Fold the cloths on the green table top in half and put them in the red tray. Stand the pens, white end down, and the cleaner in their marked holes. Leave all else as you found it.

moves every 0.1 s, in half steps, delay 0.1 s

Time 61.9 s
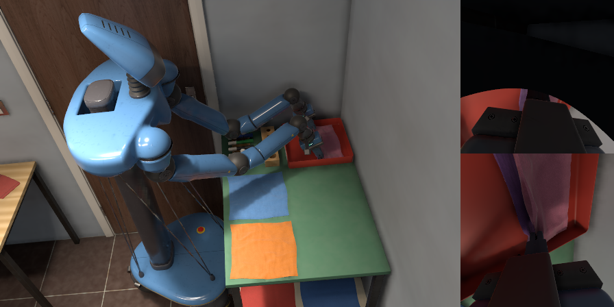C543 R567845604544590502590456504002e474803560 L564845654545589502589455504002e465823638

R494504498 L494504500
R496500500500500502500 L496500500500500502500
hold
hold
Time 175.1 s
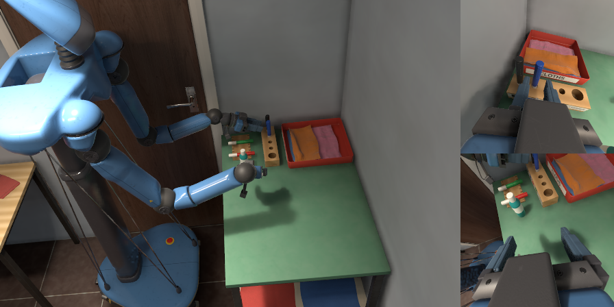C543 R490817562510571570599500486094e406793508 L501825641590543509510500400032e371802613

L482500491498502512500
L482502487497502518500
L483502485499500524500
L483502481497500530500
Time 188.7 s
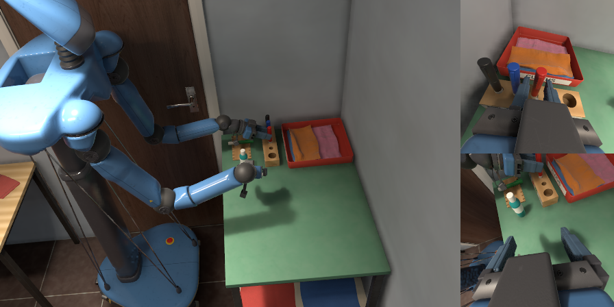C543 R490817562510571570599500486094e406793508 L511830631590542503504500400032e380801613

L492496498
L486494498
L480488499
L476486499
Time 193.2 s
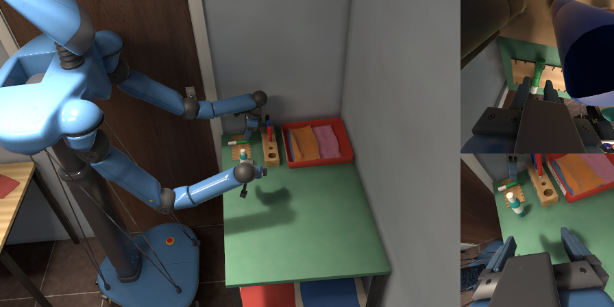C543 R490817562510571570599500486094e406793508 L480840641464593499504500400032e424776624

L496516500500500504500
L496516500500500504500
L496516500500500504500
L496516500
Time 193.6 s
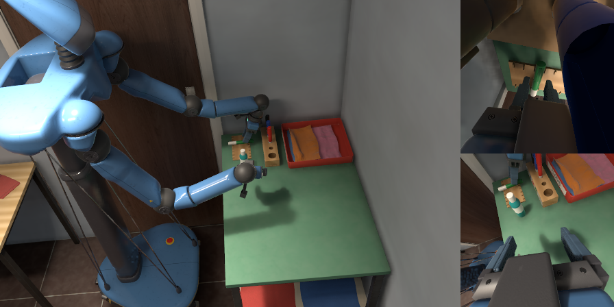C543 R489817562510571570599500486094e406793508 L479844641460592499504500400032e426773625

L496514500500500502500
L498512500
L498510500500500502500
L498508500
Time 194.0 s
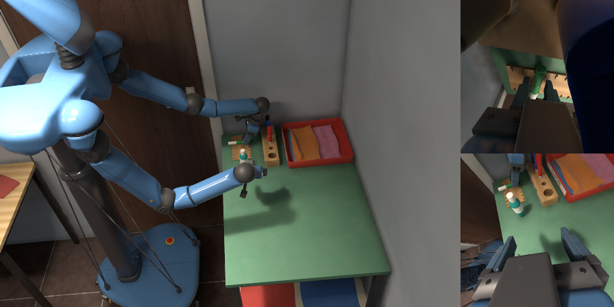C543 R490817562510571570599500486094e406793508 L479848641458591499504500400032e428772625

L498504500
hold
hold
L498500500500500500496
hold
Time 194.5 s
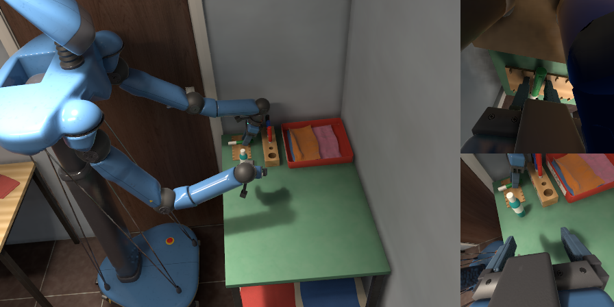C543 R490817562510571570599500486094e406793508 L478849641458591499504500400032e429771625

hold
L500500500500500500496
hold
L500500500500500500496
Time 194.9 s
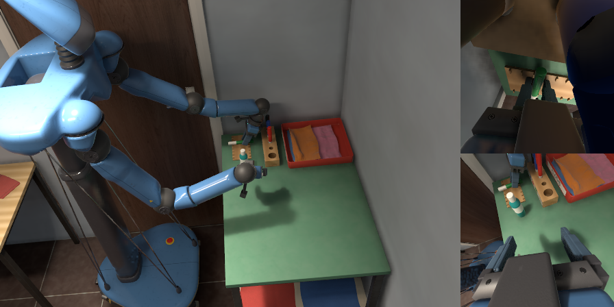C543 R490817562510571570599500486094e406793508 L478849641458591499504500400024e429771625

hold
L500500500500500500496
hold
L500500500500500500496
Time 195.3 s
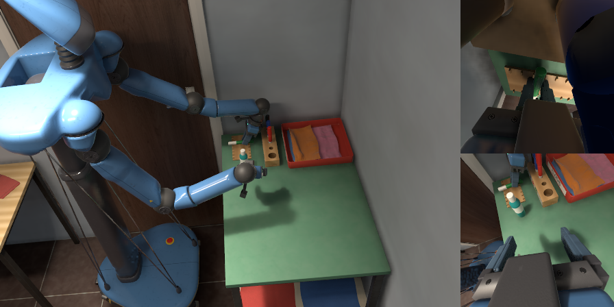C543 R489817562510571570599500486094e406793508 L478849641458591498504500400017e429771625

hold
L500500500500500500496
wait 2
L500496502
L500490502500500498500
L498484500500500494500
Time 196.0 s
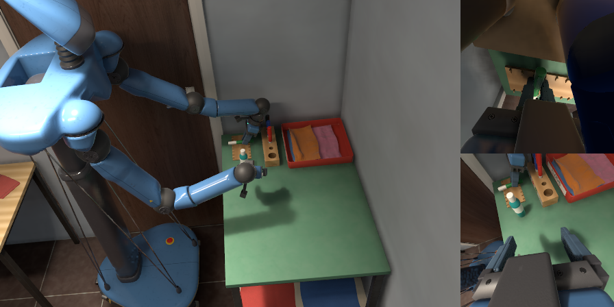C543 R490817562510571570599500486094e406793508 L479848641458591498504500400017e429771625

L498478498500500494500
L498474500500500494505
L500472500502500492500
L500476498502500490500
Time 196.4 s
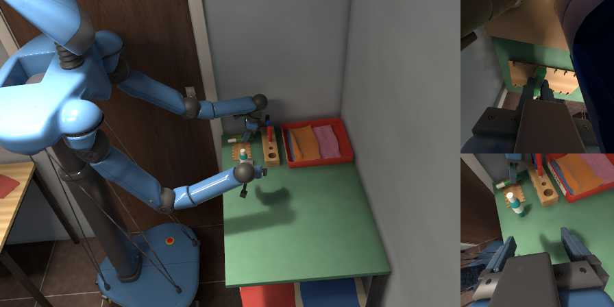C543 R489817562510571570599500486094e406793508 L478843641463593498504500400017e424776624

L502476498500500488500
L502474498499500484500
L504474496501500480500
L504474492501500478500
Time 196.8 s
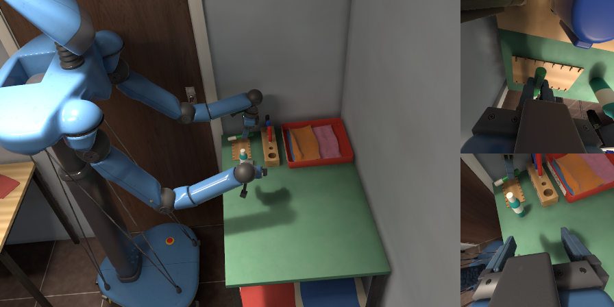C543 R490817562510571570599500486094e406793508 L479838641474596499504500400017e418782623

L506474490501500476500
L508474492501500474500
L508474492501502474500
L508474490501502474500
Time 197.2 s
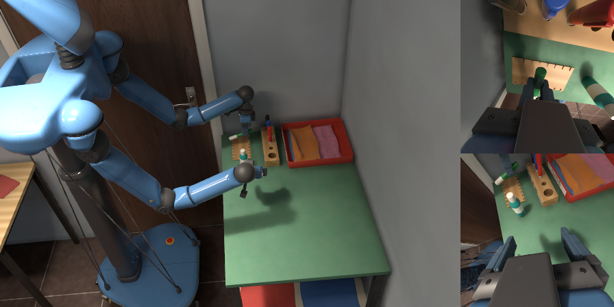C543 R490817562510571570599500486094e406793508 L480832639492600500504500400017e410788621

L508474488501500472500
L508476488501500472500
L508480490501502474500
L508482488499502474500
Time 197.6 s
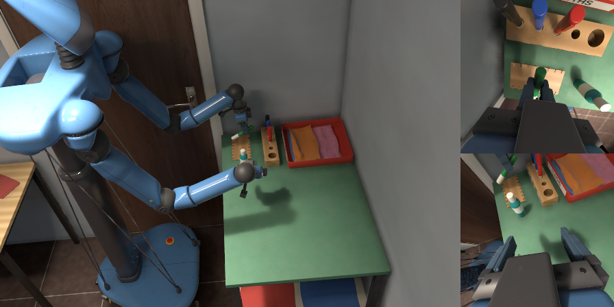C543 R489817562510571570599500486094e406793508 L482827636513599501503500400017e401793619

L510482486499500474500
L512480486501500474500
L511480484501502472500
L513482480501502472500
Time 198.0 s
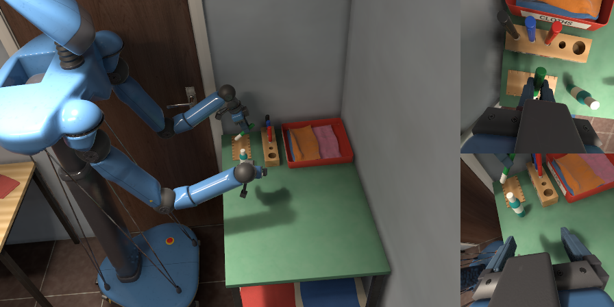C543 R490817562510571570599500486094e406793508 L484822633533595501502500400017e394796617

L513482480501502472500
L515482479501500472500
L515484479499500474500
L515486481499502474500
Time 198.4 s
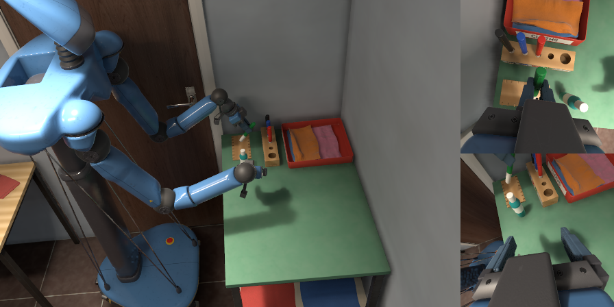C543 R489817562510571570599500486094e406793508 L488819629552586501502500400017e386799614

L515488481501502474500
L513490484501502476500
L514492486499502478500
L514494488499502478500
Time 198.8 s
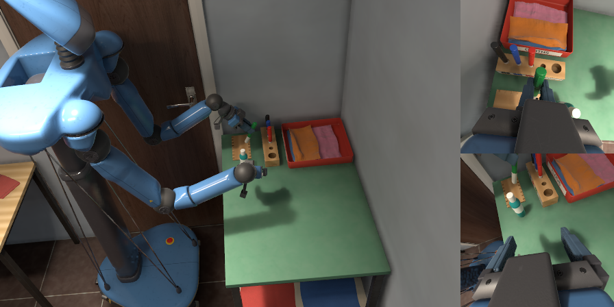C543 R489817562510571570599500486094e406793508 L491816625567575500500500400017e379801613

L516496489501500478500
L518498489499500478500
L522498489499502480500
L522498491499502480500
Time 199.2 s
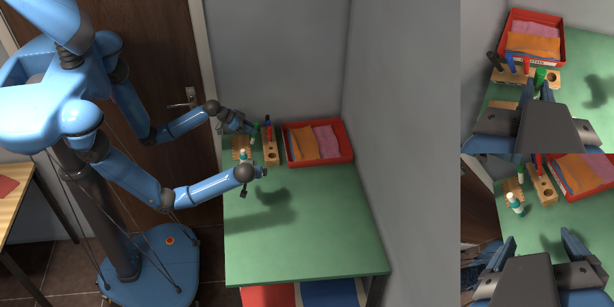C543 R489817562510571570599500486094e406793508 L495816623578563499500500400017e374802612

L522500493499502482500
L522502493501502484500
L524500495501502484500
L522502497500500488500
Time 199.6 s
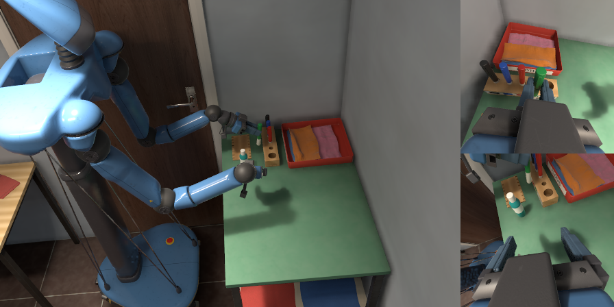C543 R490817562510571570599500486094e406793508 L500816621585552498498500400017e372802611

L518502497500500490500
L518504497
L518506499500500496500
L518506499500500496500
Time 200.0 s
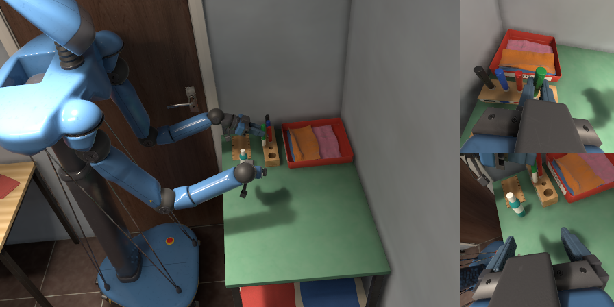C543 R489817562510571570599500486094e406793508 L504816620589546498498500400017e373802611

L518508499500500496500
L518508499500500496500
L518508499500500496500
L516510499
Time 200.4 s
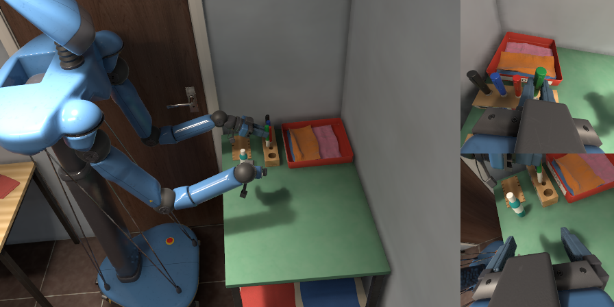C543 R490817562510571570599500486094e406793508 L508819620590544498498500400017e376801612

L514508500500500498500
L510504500
L506502500
hold
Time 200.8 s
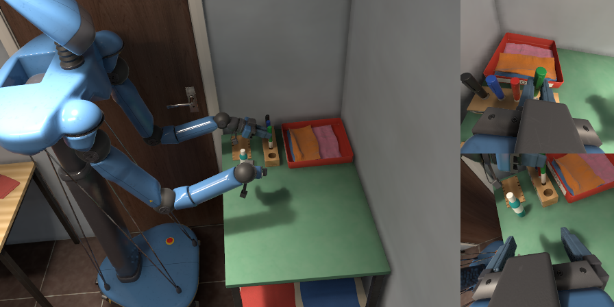C543 R490817562510571570599500486094e406793508 L511820620590543498498500400017e379801612

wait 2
L498502500
hold
L498504500
L498504500
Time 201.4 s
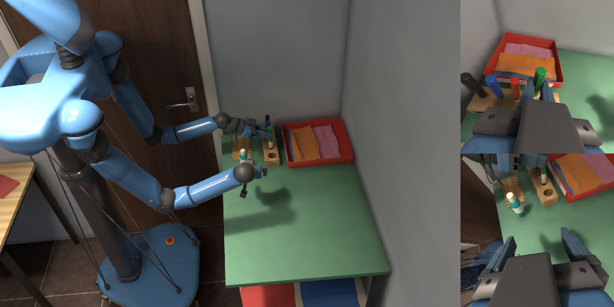C543 R490817562510571570599500486094e406793508 L511820620590543498498500400017e379801612

L500506500
L500506500
L500508500
L500508500
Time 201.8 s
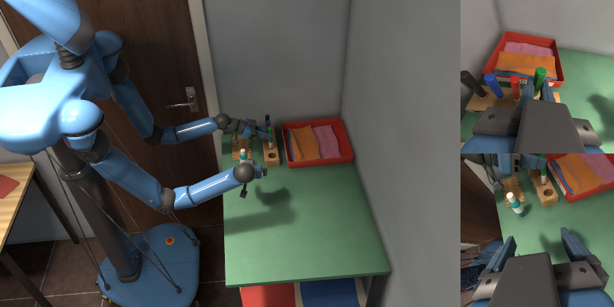C543 R490817562510571570599500486094e406793508 L511822620590543498498500400017e379801612

L500508498
L498510498
L498512500
L500514500
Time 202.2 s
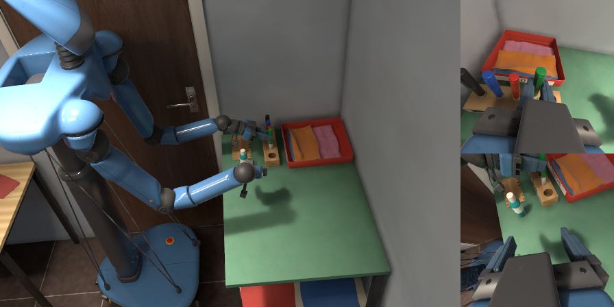C543 R490817562510571570599500486094e406793508 L511824620590543498498500400017e379801612

L500514500
L500514500
L500514500
L500514500
